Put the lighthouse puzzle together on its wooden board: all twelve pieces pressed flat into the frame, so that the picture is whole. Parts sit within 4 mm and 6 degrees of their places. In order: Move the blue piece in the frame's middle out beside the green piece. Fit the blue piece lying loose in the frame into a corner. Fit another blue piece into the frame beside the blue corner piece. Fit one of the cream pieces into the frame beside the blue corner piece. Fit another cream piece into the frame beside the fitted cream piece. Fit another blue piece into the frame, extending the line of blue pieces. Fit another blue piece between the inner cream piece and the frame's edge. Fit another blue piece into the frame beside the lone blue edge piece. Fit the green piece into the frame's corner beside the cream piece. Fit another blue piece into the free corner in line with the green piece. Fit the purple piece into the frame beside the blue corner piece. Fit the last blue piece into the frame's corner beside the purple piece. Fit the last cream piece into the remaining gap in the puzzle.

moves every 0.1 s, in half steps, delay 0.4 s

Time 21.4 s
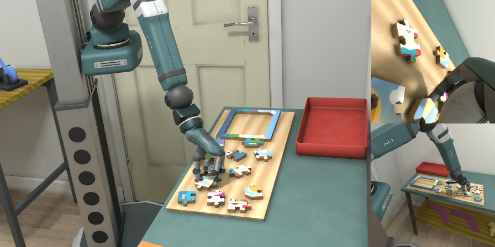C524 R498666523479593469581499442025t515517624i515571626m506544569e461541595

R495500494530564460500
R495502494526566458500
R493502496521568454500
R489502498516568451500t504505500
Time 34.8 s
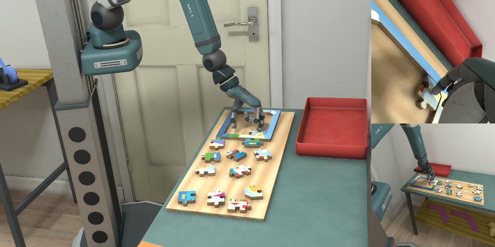C524 R533662594488599489593507464044t515506624i515587625m506544574e482527626

R501498498t500502500i500498500
R502498487496496499500t500506500i500494500m500500499
R506496470490490500500t500502500i500498500m500500501
R509494443480482501500
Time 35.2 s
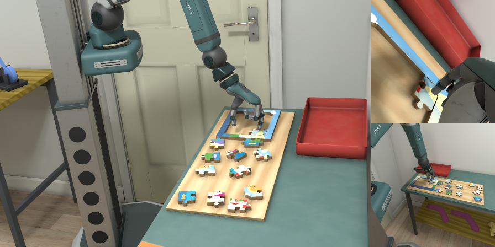C524 R533660593487599489593508464044t515506624i515587625m506544574e482525626

R513494420470476501500i500502500m500500501
R515498404463472501500
R516504398456470501500
R515512399454472500500
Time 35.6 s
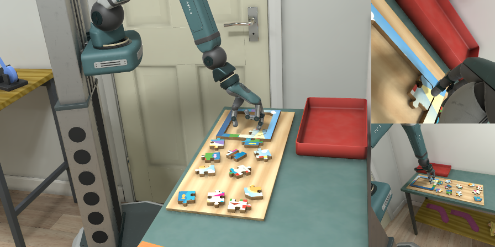C524 R534660590488598485594507466039t515510624i515583625m506544574e481526625

R513516410454476500500
R508516431462482499500
R504512455472488498500
R502506479
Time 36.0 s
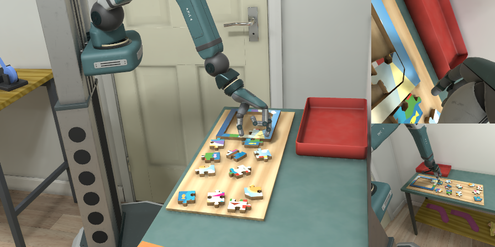C524 R537659571492591460599502484041t515508624i515585625m506544575e481531619

hold
R500500500
R500500500500500500500
R500502500t500506500i500494500
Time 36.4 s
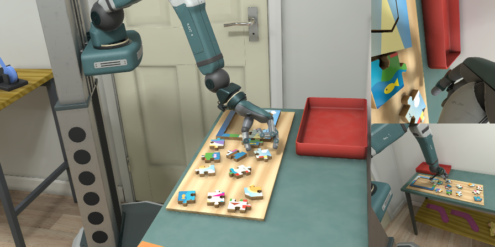C524 R539661557498579438600499496041t515508624i515585625m506544575e482540613

R500510500
R499518502
R500522500t500504500i500495500
R500518500i500495500
R500510500t500503500i500495500
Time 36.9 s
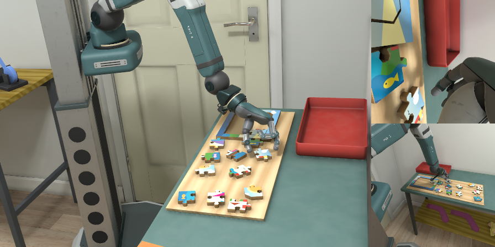C524 R540662555499576435600499498037t515511624i515582625m506544575e482540612

Rt500503500i500495500
R500500500t500504500i500496500
R500500500503502499500t500504500i500496500
R501498498513510499500t500501500i500499500
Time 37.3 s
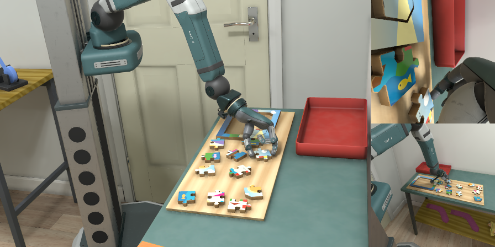C524 R539666555499576435600499497029t515516624i515576625m506544575e483543611

R501496496527520496500t501502500i501497500m500500498
R501496491544538492500t501503500i500496500m500500497
R501496488558554486500m500500497
R499496487560564480500t501504500m500500497
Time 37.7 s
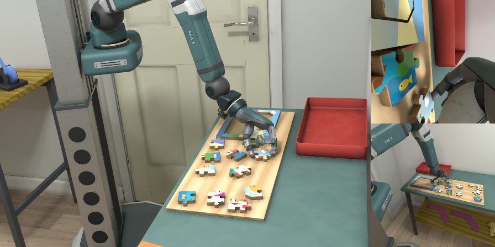C524 R539666555499577436600499496026t514518624i515573625m506544575e483544611

R497496491555568477500
R497498493541558479500m500500498
R496500495526542484500
R498500496511522491500
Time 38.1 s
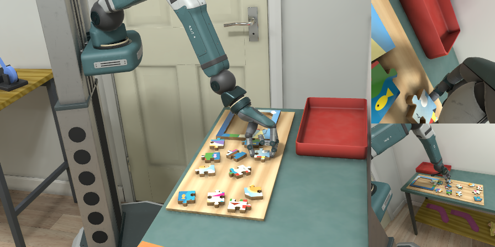C524 R539666554491594467594497467025t514518624i515573626m506544572e482542611

hold
R500500500500500500500
R500500500500500500500
hold
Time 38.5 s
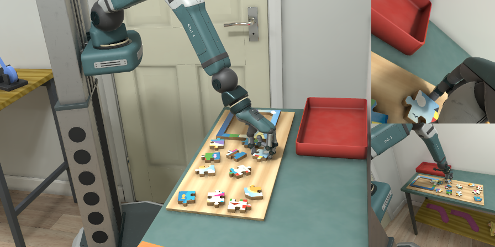C524 R539666554497600495576499435025t515518624i515573626m506544569e480542609

Rt500502499
Rt500501500i500499500
Rt500499500i500501500
Rt500497500i500503500
Ri500503500
hold
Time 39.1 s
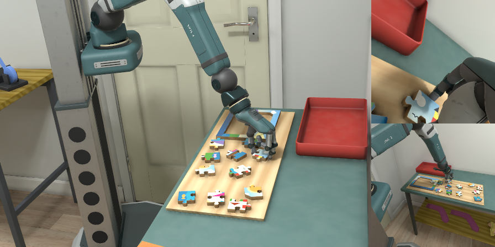C524 R539666554498600495575498434025t515518624i515573626m506544569e480542609

Rt500501500i500502500m500500502
Rt500502500m500500503
Rm500500504
Ri500500499
Rm500500502
Rt500505500i500494500
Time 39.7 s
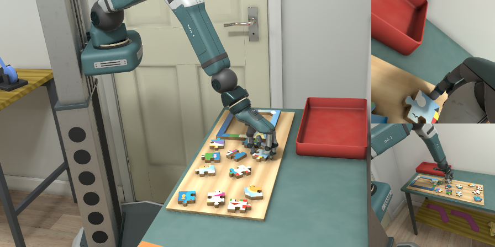C524 R539666554498600495575498434030t515515624i515576626m506544570e480542609

Ri500495500
hold
Rt500502500
Rm500500498
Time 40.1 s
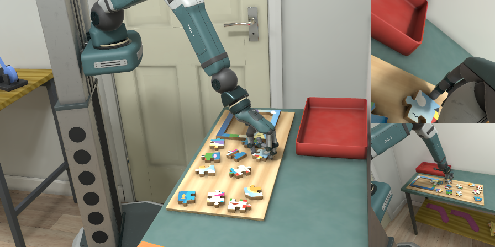C524 R539666554498600495575498434028t515517624i515576625m506543574e480542609

R500496500t500503499m500500497
R499490502t500504499i501496499
R499478504m500500497
R502470511497498498500
R506468538491494492500
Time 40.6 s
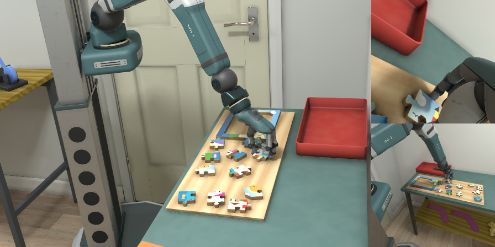C524 R539666554498600495575498434025t515519625i515574625m506543573e480542609

R506474569487490487500
R511480602486484485500
R516486619488478489500
R520496627497476498500
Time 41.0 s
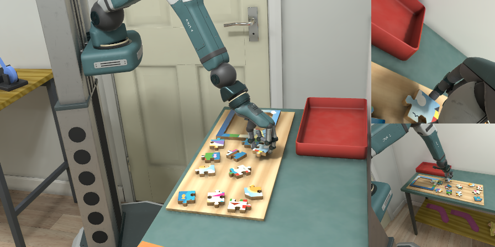C524 R539661555499600494576496435024t515519624i515574625m506544570e479539610

R523508627504476508500
R522518614510478514500
R520522596512482518500
R513520562509488516500
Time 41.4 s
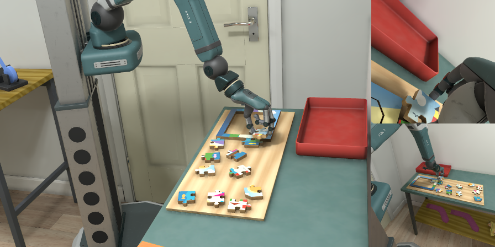C524 R542657576509598485582484446024t515519624i515574625m506543569e481531618

R509514533506494509500
R505508513
hold
hold
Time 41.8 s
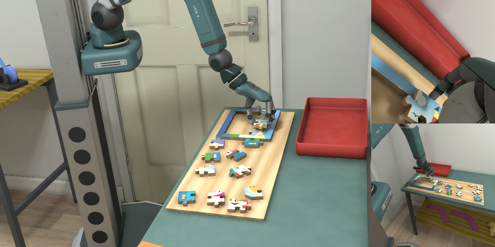C524 R545661597501600492590495457024t515519624i515574625m506543569e485529628

hold
R497502501
R497504501
R497506501
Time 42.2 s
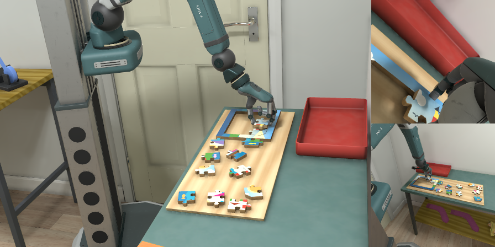C524 R546662600499600494591498459024t515519624i515574625m506543569e487530629

R500506500
hold
R500502500
Rt501504500i500497500
hold
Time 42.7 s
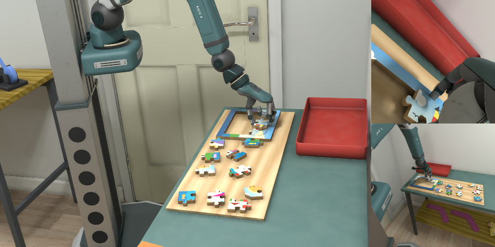C524 R546663600499600494591498459024t515519624i515574625m506543569e487530629

Rt501503500i500498500
Rt500501500i500499500
R500500500t499499500i500501500
R500498500t499497500i500503500
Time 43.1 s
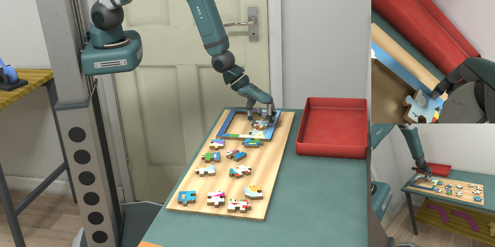C524 R546663600499600493591498459025t515519624i515574625m506543569e488530629

R500496500t499495500i500506500
R500486500t500491500i500509500m500500502
R496478499502502501500t500493500m500500503
R479478503505502506500m500500504
R461484507507504512500
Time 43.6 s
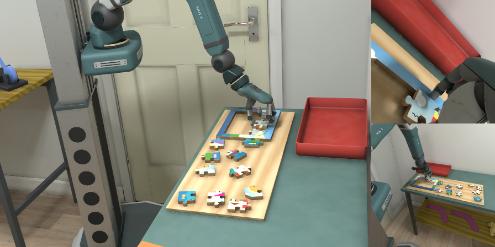C524 R546663600499600494591498459026t515518624i515575625m506543569e487530629

R458494508507502512500
R465502505505502511500m500500501
R482512502
R493518500
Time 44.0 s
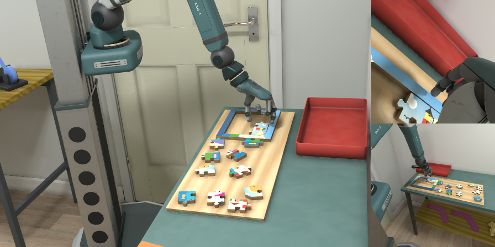C524 R544660600497600495591500458038t515510625i515583625m506543572e485527630

R498520499
R500518500
R500512500
R500504500502500501500
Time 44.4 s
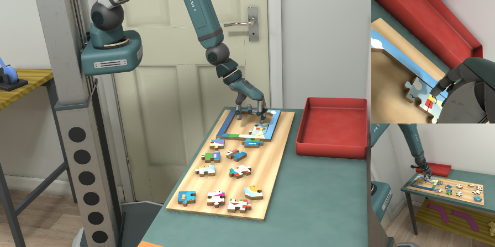C524 R537660602491600499590508457039t515509624i515584625m506543574e483525630

R500494500
R500484500
R500482500
hold
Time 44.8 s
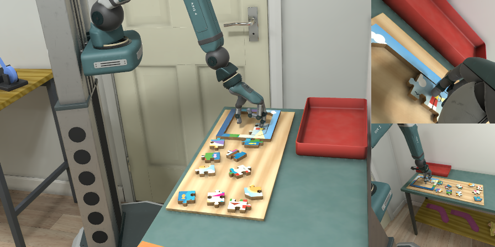C524 R537663601491600498590507457039t515509624i515583625m506543574e485527629

R500498500500500500500
hold
R499500497500502500500
R495498482501508496500
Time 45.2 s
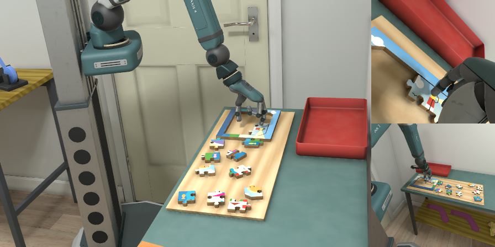C524 R537660602490600499590508456039t515509624i515584625m506543574e483525629

R491498463500516493500
R482496430502528487500
R475494401502540479500
R470494383501546477500
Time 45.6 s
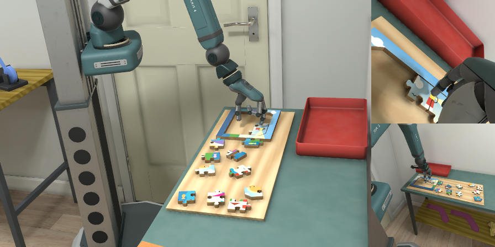C524 R537660601490600499589508456039t515509624i515584625m506543574e483525629

R469494378502546475500
R468494377502546475500
R466494373502546475500
R464496374504544476500
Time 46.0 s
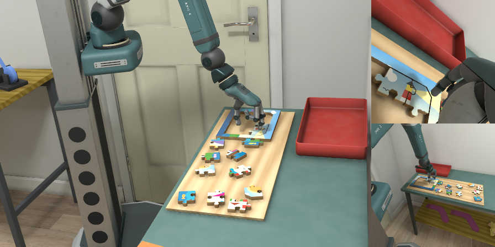C524 R534659589500600501580501440039t515509624i515584625m506543574e480526623

R466496373504542476500
R466500375505540479500
R466502375505538479500
R467506374506538480500
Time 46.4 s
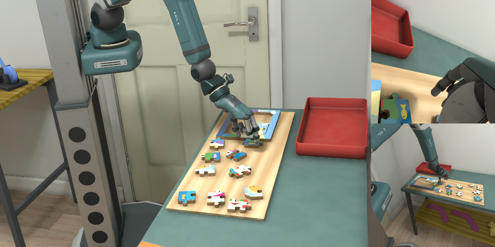C524 R529658564517598501556491418039t515509624i515584625m506543574e474530612

R467508374509538480500
R466510375511536481500
R468512377510534482500
R468514379508532481500
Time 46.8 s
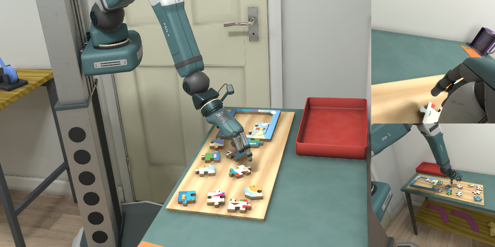C524 R524658539532595498528488405039t515509624i515584625m506543574e469537603

R470514390507530483500
R477510417506522487500
R485506444503514492500
R490504472501508496500
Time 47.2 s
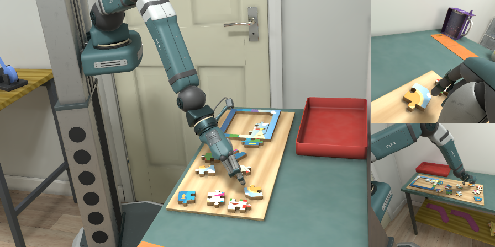C524 R518659513544590495502493400039t515509624i515584625m506543574e464548594

hold
hold
hold
R500508500t500504500i500495500
